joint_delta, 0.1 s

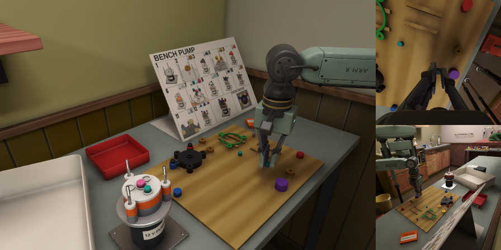R joints 65 97 -84 122 -81 91 -70, 629 -25 845, 0 0 -100, -79 -61 0, 9. Torso joints 610. Base. Camera 200 349 1237, 83 -31 -47, -36 -93 -2

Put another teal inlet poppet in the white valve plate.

R449534543495551518559491
